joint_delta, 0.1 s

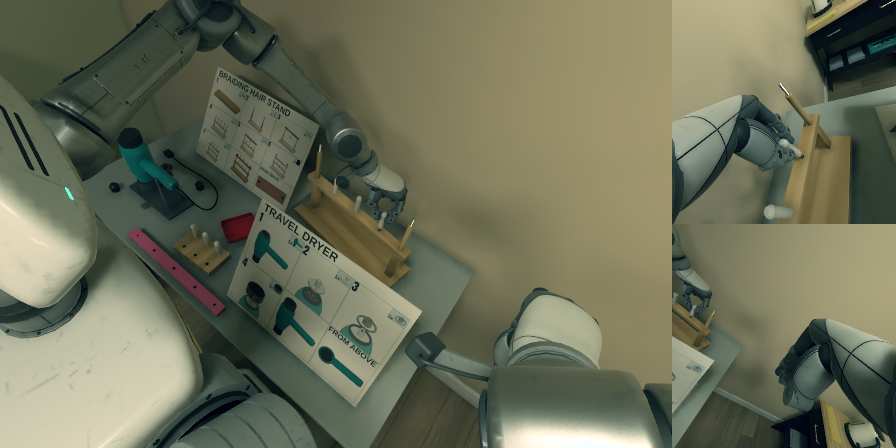R joints 149 126 -104 140 -90 85 -140, 367 -361 480, 23 -10 -97, 97 2 23, 0, tips 23 48 87, 19 51 134, 6 47 80, -10 43 71. L joints 106 37 -124 89 -41 8 158, 640 -45 209, 3 -6 -100, -55 83 -7, 2, tips 17 -40 134, 26 -62 135, 7 -56 135, -11 -46 60. Torso joints 731. Base. Camera 102 -264 861, 52 34 -78, 66 -75 11

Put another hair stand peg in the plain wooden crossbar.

Rt500500500i500500500m500500500r500500500 L499498498501500496501498t498493498i498507498m500499500r500500500
